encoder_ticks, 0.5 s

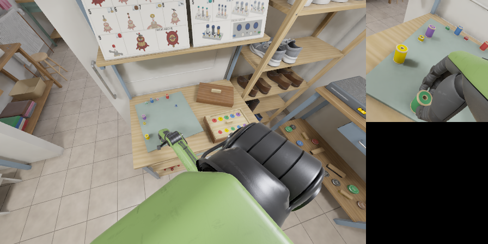R joints -8 -3 99 -52 12, 445 -122 905, 3 17 -98, 99 -17 0, 19, tips 15 28 124, 24 63 125, 6 61 125, -10 41 60. Torso joints 919. Base. Camera 106 -41 1660, 43 -31 -85, -59 -81 0
1951,2014,3172,1456,2181,19,15,28,124,24,63,125,6,61,125,-10,41,60,919,0,0,2048

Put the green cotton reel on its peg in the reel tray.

1988,2052,3252,1338,2247,5,16,34,123,24,60,124,6,58,124,-10,41,60,919,0,0,2048
